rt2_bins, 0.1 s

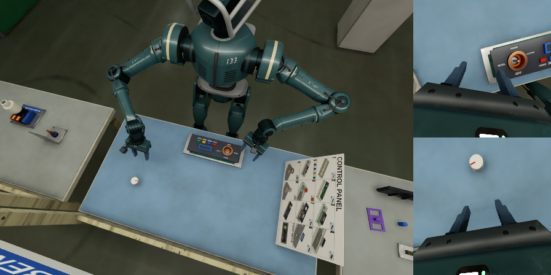R 520 -296 914, 36 -2 -93, -4 -100 1, 57. L 364 240 926, 31 -15 -94, -45 -89 -1, 68. Base. Camera 717 140 1873, -37 -13 -92, -27 96 -2

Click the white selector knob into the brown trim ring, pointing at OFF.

0 145 128 126 128 128 114 124 129 140 129 128 128 130 98 128 128 128
